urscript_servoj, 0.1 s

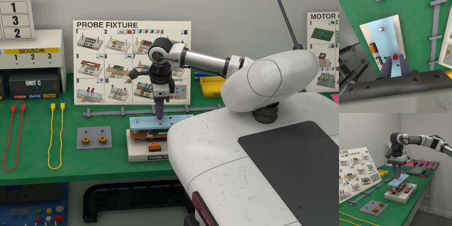R joints 51 109 -81 102 -70 94 -22, 721 22 124, 0 0 -100, 97 -26 0, 22. Torso joints 505. Camera -642 568 1205, 74 -32 -60, -37 -93 3
servoj([0.8978, 1.9015, -1.4161, 1.7792, -1.2135, 1.6451, -0.3916])
rq_move(204)
set_torso([0.505])

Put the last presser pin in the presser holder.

servoj([0.8981, 1.8978, -1.4203, 1.7828, -1.2178, 1.6408, -0.3901])
